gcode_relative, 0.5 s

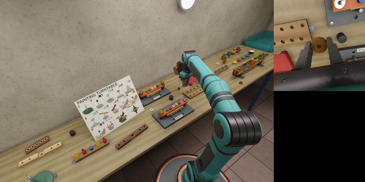R 505 177 159, 1 0 -100, -81 59 -1, 31. Base. Camera -401 145 840, 69 34 -64, 36 -93 -11

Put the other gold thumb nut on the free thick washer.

G91 G1 X-71.1 Y-10.6 Z-25.1 A0.3 B0.2 C7.8 S0.3
